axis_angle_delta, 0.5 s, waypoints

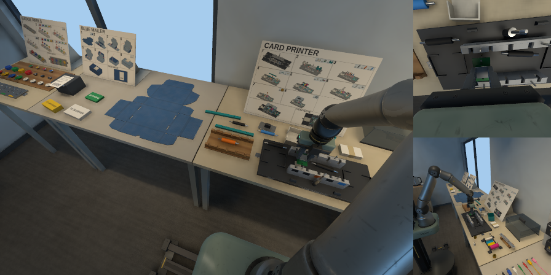R 502 -61 76, 0 0 -100, 0 -100 0, 27. Base. Head 20 51. Camera 5 176 671, 60 21 -77, 34 -94 0

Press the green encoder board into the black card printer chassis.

position: 0.1 -0.1 -2.4; rotation: -0.62 -0.78 -0.04 0.2; gripper: 0.0
base: 0.0 0.0 0.0
